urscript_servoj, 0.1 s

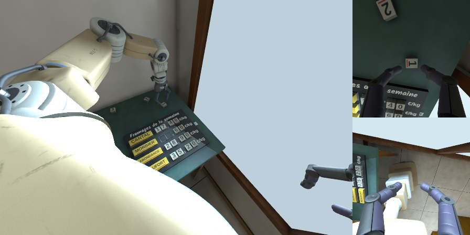R joints 139 25 -112 127 -63 34 -67, 293 -180 1134, 0 0 -100, -18 -98 0, 40, tips 0 -29 146, 0 28 147. L joints 96 45 -125 66 -63 16 -70, 436 463 909, -1 0 -100, 100 -6 -1, 41, tips 0 29 146, 0 -28 146. Torso joints 574. Base. Head 40 52. Camera 75 50 1436, 47 39 -79, 64 -77 0
servoj([2.4232, 0.4307, -1.9517, 2.2182, -1.0991, 0.5961, -1.1780]) # right
rq_move(174) # right
set_thumb([0.000, -0.029, 0.146]) # right
set_index([0.000, 0.028, 0.147]) # right
servoj([1.6788, 0.7826, -2.1795, 1.1571, -1.1023, 0.2795, -1.2177]) # left
rq_move(172) # left
set_thumb([0.000, 0.029, 0.146]) # left
set_index([0.000, -0.028, 0.146]) # left
set_torso([0.574])
set_base([0.000, 0.000, 0.0000])
set_head([0.6971, 0.9121])

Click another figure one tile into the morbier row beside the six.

servoj([1.6729, 0.7786, -2.1898, 1.1458, -1.0862, 0.2799, -1.2546]) # left
set_index([0.000, -0.029, 0.146]) # left
set_base([0.000, 0.000, 0.0001])
